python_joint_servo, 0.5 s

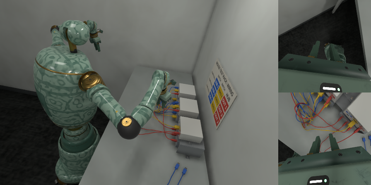R joints 122 99 -93 123 129 -114 59, 380 -462 206, 25 1 -97, 5 -100 0, 30. L joints 144 75 -114 120 140 -115 82, 426 357 253, 18 0 -98, 0 -100 0, 33. Torso joints 270. Base. Camera -189 -855 793, 56 57 -60, 75 -65 7
right.servo_j([2.126, 1.732, -1.623, 2.147, 2.260, -1.992, 1.028])
right.gripper.move(0.030)
left.servo_j([2.521, 1.306, -1.987, 2.099, 2.439, -2.002, 1.435])
left.gripper.move(0.033)
torso.move(0.270)
base.move(0.000, 0.000, 0.000)

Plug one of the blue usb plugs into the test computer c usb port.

right.servo_j([2.274, 2.036, -1.779, 1.993, 2.115, -1.861, 0.435])
left.servo_j([2.521, 1.306, -1.987, 2.100, 2.438, -2.002, 1.436])
